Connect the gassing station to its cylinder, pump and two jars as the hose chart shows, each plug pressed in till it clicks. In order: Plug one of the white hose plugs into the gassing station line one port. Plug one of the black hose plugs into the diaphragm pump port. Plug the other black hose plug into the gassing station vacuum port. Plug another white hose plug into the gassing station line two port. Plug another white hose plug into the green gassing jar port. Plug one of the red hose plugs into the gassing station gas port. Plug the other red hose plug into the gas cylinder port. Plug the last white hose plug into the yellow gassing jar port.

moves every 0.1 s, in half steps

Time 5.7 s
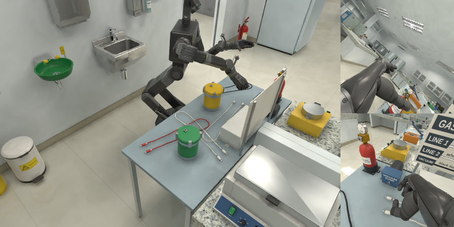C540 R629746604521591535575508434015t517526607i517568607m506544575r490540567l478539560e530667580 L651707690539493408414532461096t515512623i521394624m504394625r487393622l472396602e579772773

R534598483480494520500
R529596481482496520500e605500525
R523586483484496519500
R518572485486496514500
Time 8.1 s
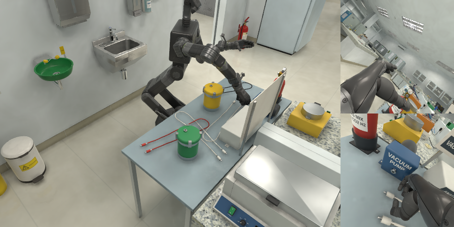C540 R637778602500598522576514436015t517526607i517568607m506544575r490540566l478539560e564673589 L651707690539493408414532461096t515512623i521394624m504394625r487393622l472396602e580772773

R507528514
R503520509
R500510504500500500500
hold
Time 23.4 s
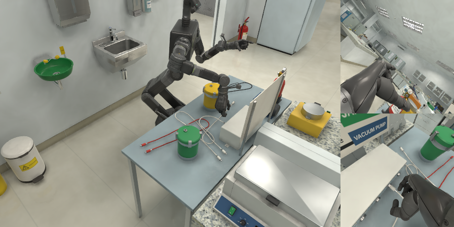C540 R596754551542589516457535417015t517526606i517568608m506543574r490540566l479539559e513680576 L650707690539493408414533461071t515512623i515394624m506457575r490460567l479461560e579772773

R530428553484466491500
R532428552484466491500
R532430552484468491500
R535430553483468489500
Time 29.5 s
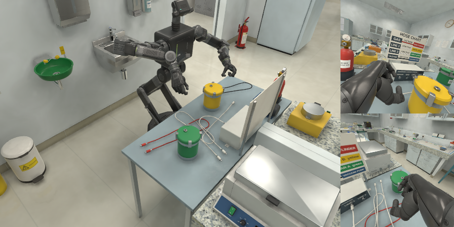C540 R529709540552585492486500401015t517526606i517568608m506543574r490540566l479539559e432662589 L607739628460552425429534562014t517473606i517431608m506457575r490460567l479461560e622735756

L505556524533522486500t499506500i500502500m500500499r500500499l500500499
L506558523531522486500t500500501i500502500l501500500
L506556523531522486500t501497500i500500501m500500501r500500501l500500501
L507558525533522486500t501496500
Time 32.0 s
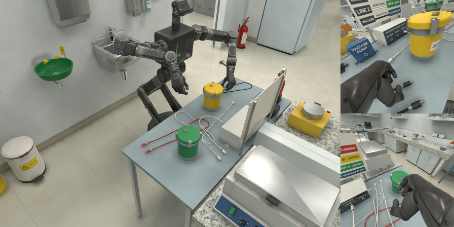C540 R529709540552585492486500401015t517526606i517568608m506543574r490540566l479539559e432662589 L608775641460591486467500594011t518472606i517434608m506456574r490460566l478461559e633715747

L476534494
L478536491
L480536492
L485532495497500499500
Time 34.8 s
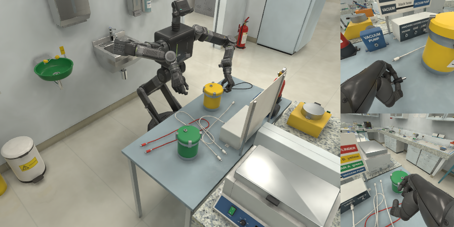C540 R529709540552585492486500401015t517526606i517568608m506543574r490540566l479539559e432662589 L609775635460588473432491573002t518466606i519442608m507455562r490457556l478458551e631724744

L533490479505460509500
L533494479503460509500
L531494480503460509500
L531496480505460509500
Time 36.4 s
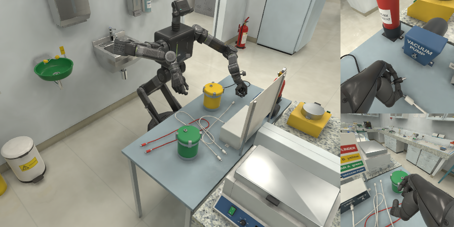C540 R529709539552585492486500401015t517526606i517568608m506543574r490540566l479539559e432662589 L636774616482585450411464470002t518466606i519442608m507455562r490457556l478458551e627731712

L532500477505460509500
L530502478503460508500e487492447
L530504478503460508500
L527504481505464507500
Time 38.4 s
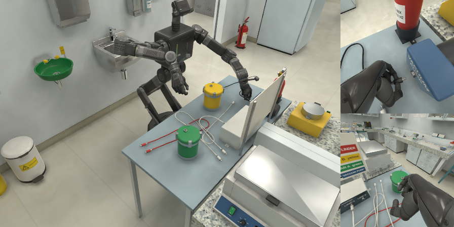C540 R529709539552585492486500401015t517526606i517568608m506543574r490540566l479539559e432662589 L647777608497586450437459434002t517466606i519442608m507455562r490457556l478458551e621729692

hold
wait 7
Lt503491495
hold
hold
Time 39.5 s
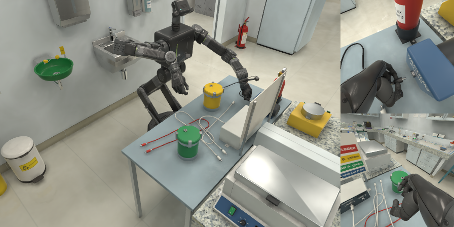C540 R529709539552585492486500401015t517526606i517568608m506543574r490540566l479539559e432662589 L647777608497586450437459434002t518466606i519442608m507455562r490457556l478458551e621729692

hold
hold
hold
hold
hold
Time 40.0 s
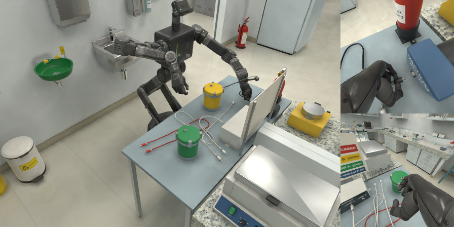C540 R529709539552585492486500401015t517526606i517568608m506543574r490540566l479539559e432662589 L647777608497586450437459434002t519466605i519442608m507455562r490457556l478458551e621729692

hold
hold
hold
hold
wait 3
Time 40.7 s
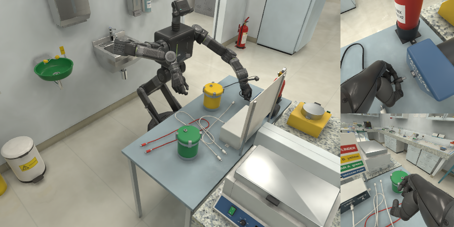C540 R529709539552585492486500401015t517526606i517568608m506543574r490540566l479539559e432662589 L647777608497586450437459434002t519466605i519442608m507455562r490457556l478458551e621729692

hold
hold
hold
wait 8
L504500499499496498500
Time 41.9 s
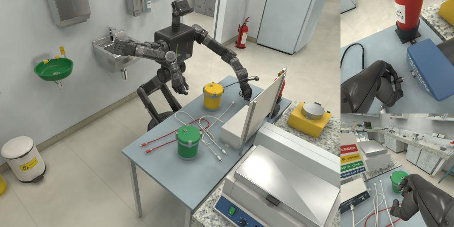C540 R529709539552585492486500401015t517526606i517568608m506543574r490540566l479539559e432662589 L647777608497586450437459434002t519466605i519442608m507455562r490457556l478458551e621729692

L507500495497492499500
L509500495497488497500
L511498494497488497500
L511498494
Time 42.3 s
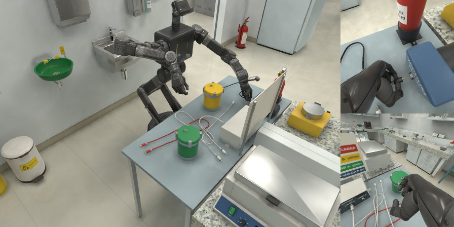C540 R529709539552585492486500401015t517526606i517568608m506543574r490540566l479539559e432662589 L648777606502586448441459430002t519466605i519442608m507455562r490457556l478458551e620729690

L509498495
L509498495
L509498495t501492497
L508496493500496500500
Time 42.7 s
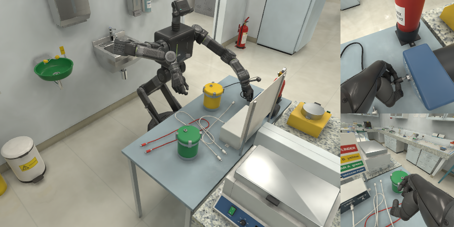C540 R529709539552585492486500401015t517526606i517568608m506543574r490540566l479539559e432662589 L650777604502586448442459430002t519466605i519442608m507455562r490457556l478458551e619728688

L506496493500492500500
L506496493t503489495i502511493m500500501
Lt503487494i502513492
L507498495t504485493i503515491
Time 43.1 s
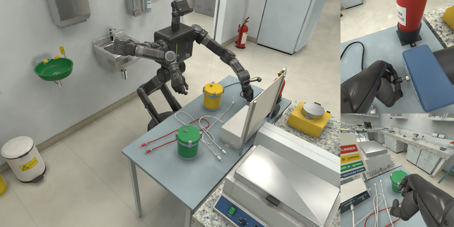C540 R529709540552585492486500401015t517526606i517568608m506543574r490540566l479539559e432662589 L650777604504586449444459428002t518466605i521442607m507455563r490457556l478458551e618727686

Lt504483491i502517489
Lt504482490i501519488
Lt504480488
hold
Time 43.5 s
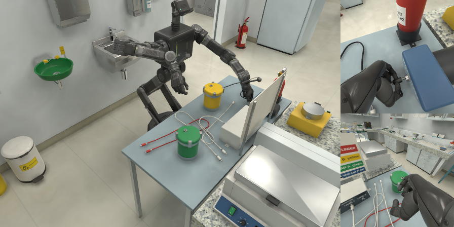C540 R529709540552585492486500401015t517526606i517568608m506543574r490540566l479539559e432662589 L650777604504586449444459428001t517465605i519442607m507455563r490457556l478458551e618727686

Lt505481489
hold
L503496501500502500500t503480488i504520487
L498496507499506498500
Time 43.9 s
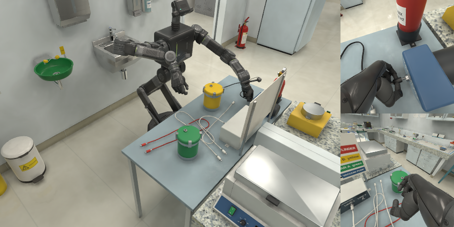C540 R529709540552585492486500401015t517526606i517568608m506543574r490540566l479539559e432662589 L650777604504586449444459428001t518465605i519442607m507455563r490457556l478458551e618728687

L493498511
L487500517500504500500t503483490i504518489m500500499
L485498516t503487493i503514493r500499499l500499499
L488496515t502491496i502510496
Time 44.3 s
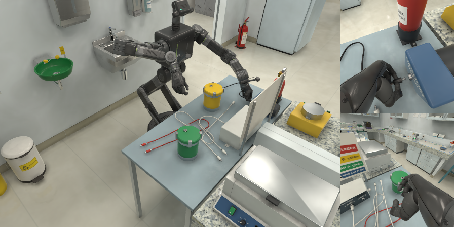C540 R529709539552585492486500401015t517526606i517568608m506543574r490540566l479539559e432662589 L649777606503586448442459430001t517465605i518442607m507455562r490457555l478458550e619729690

L493496509
Ll501501501
hold
hold
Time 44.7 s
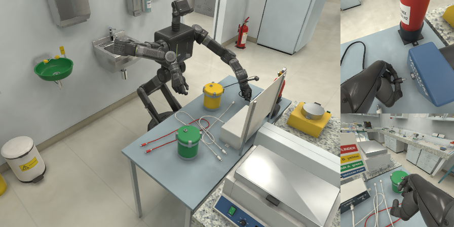C540 R529709539552585492486500401015t517526606i517568608m506543574r490540566l479539559e432662589 L648777607503586448442459430002t517466606i519442608m507455562r490456555l478458550e620730691

hold
Li501511494r500501501
hold
hold
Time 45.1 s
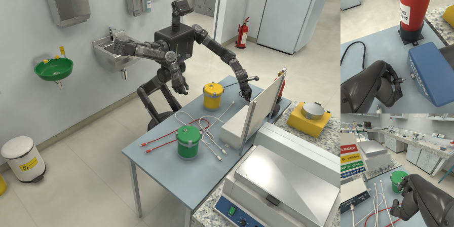C540 R529709539552585492486500401015t517526606i517568608m506543574r490540566l479539559e432662589 L648777607503586448442459430002t517466606i518442608m507455562r490457556l478458551e620730691

hold
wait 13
L502498499
L505498496498498501500
L507496495497496499500
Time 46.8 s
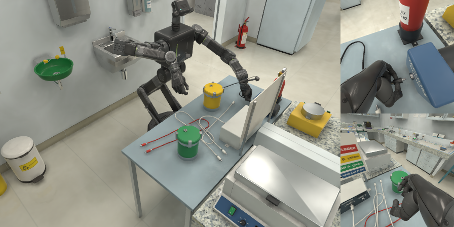C540 R529709539552585492486500401015t517526606i517568608m506543574r490540566l479539559e432662589 L648777606503585448442459429002t517466606i518442608m507455562r490457556l478458551e619729691

L509496495
L509498495
L507498495500498500500
L507498495e501490491
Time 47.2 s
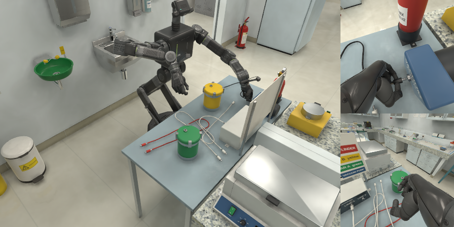C540 R529709539552585492486500401015t517526606i517568608m506543574r490540566l479539559e432662589 L650777605504585448443459429002t517466606i518442608m507455562r490457556l478458551e619729689

L507498495
L508498493500496500500
L506496493501494502500
L505496496i502512493m500500501
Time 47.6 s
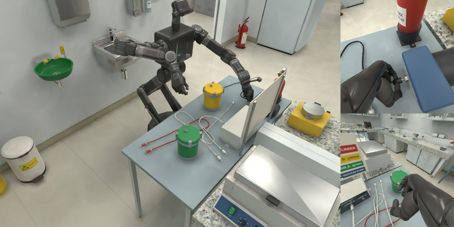C540 R529709540552585492486500401015t517526606i517568608m506543574r490540566l479539559e432662589 L651777603505585448446459427002t516466606i518442608m507455562r490457556l478458551e618727686

L504498499500498500500t503488494i503514491
L504498499t503485493i503516490
Lt504483491i504518488
Lt504482490i504519487
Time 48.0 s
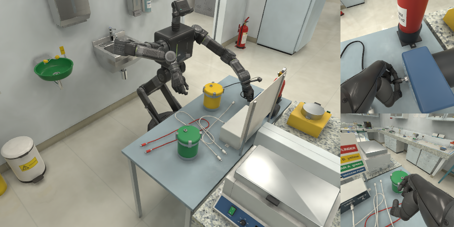C540 R529709540552585492486500401015t517526606i517568608m506543574r490540566l479539559e432662589 L651777603506585448446459426001t516465605i519442608m507455563r490457556l478458551e618727686

Lt505480488i504521485
hold
hold
L505498496500498500500t505479487i505520486
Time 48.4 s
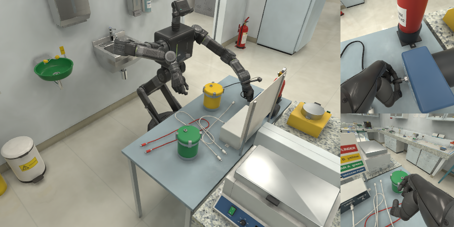C540 R529709540552585492486500401015t517526606i517568608m506543574r490540566l479539559e432662589 L651777603506585448446459426001t516465605i518443607m507455563r490457556l478458551e618727686

L507498491500494500500
L511496490500494500500
L513496489500494500500
L515496488500492500500
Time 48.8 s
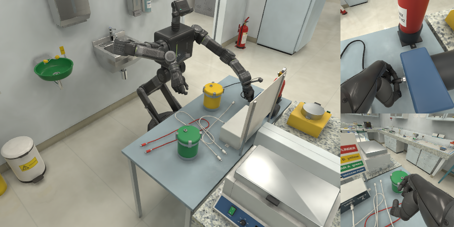C540 R529709540552585492486500401015t517526606i517568608m506543574r490540566l479539559e432662589 L652777602508586449450459424001t514464605i518442607m507455563r490457556l478458551e616726683

L514496486500492500500
L512496487501492502500
L508496488501490504500
L507496489501488504500
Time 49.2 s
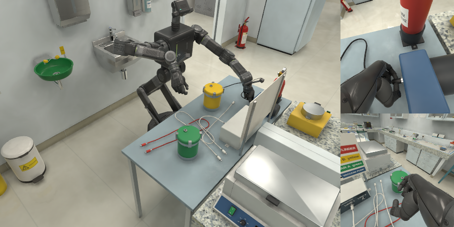C540 R529709540552585492486500401015t517526606i517568608m506543574r490540566l479539559e432662589 L653777601510587451456459420001t513464605i518442607m507455563r490457556l478458551e614724679

L507494489503490503500
L507494489503490501500
L506494487501492502500
L506494487501494502500
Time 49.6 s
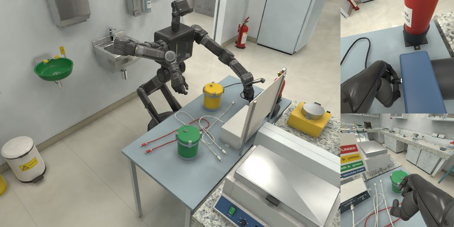C540 R529709540552585492486500401015t517526606i517568608m506543574r490540566l479539559e432662589 L653777601511588453462460417000t512464605i518442607m507455563r490457556l478458551e612722676

hold
L507496489
hold
hold
L504496494497508499500
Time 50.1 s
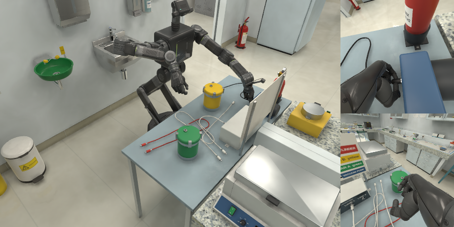C540 R529709540552585492486500401015t517526606i517568608m506543574r490540566l479539559e432662589 L653777601511588454463460416000t512464605i518442607m507455563r490457557l478458551e611722675

L502496499497516497500
L500496504497522497500
L496496508497520497500
L496496508497514499500
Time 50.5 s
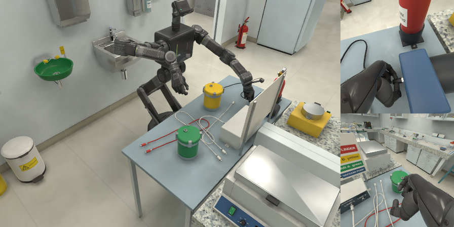C540 R529709539552585492486500401015t517526606i517568608m506543574r490540566l479539559e432662589 L653777602507587450452459422001t515464605i518442607m507455563r490457556l478458551e616725681

L497496503t505480488i504521487
L501496502t504486493i503514491m500501502r500501502l500501501
L502496499t502498499i500501498m500500506r500504504l500501503
L504496499t501507500i498491500m500501510r500502508l501503506
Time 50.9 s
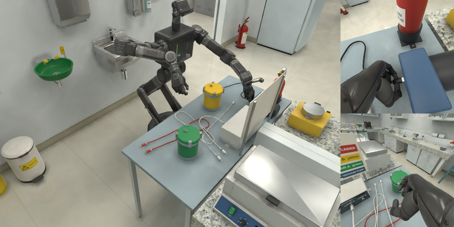C540 R529709539552585492486500401015t517526606i517568608m506543574r490540566l479539559e432662589 L653777602506586450450459424001t516465606i519442607m507456565r490459558l478459552e616725682

Lt501510501i498490500m500501508r500501507l501502507
Lt502510501i499490500m500502504
Lt501504500i500496500m500500502r500500502
Lt500501500i500500501r500500501
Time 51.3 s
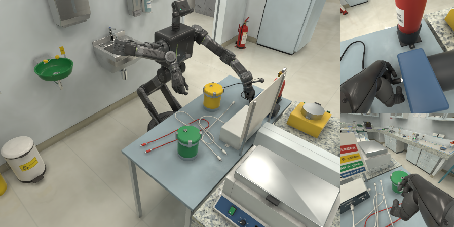C540 R529709539552585492486500401015t517526606i517568608m506543574r490540566l479539559e432662589 L653777601506586450450459424016t517475606i517430607m507457574r490460565l479461559e616725681

Lt500499500i500502500r500500501
Li500501500
L499488509
L495470521
L490454529502506499500
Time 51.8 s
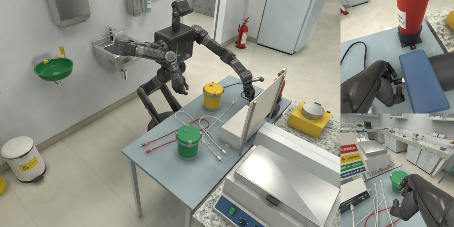C540 R529709539552585492486500401015t517526606i517568608m506543574r490540566l479539559e432662589 L653775603506586450450459424015t517474606i517432608m507457574r490460566l479461559e617725683

L484452532501516497500e530492542
L478462527502528495500
L477474524504534494500
L474488516504538494500
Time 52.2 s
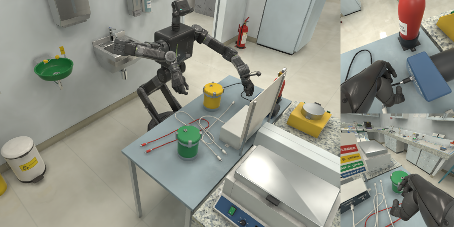C540 R529709540552585492486500401015t517526606i517568608m506543574r490540566l479539559e432662589 L649767608501587451437463432015t517474606i517432608m507456574r490460566l479461559e623724692

L476490511504540494500
L476494511502540493500
L476494509502540493500
L474498510502540493500
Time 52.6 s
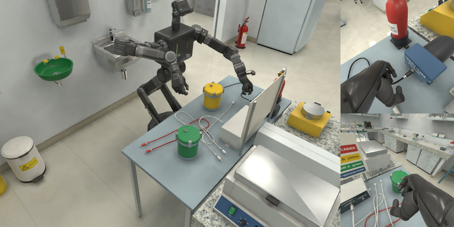C540 R529709539552585492486500401015t517526606i517568608m506543574r490540566l479539559e432662589 L643766610492588454419467451015t517474606i517432608m507456574r490460566l479461559e625725698

L476498509502538493500
L476500509500538494500e513496529
L477498506499540492500e513494529
L477498506499540492500e513496529
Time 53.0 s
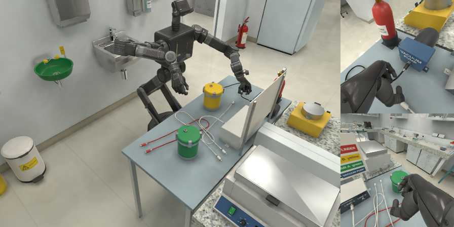C540 R529709539552585492486500401015t517526606i517568608m506543574r490540566l479539559e432662589 L638766611485589458407472475015t517474606i517432608m507456574r490460566l479461559e628725704

L477500506499540492500e510500528
L477500506497538492500e509500529
L477500506497540492500
L477502506497540492500
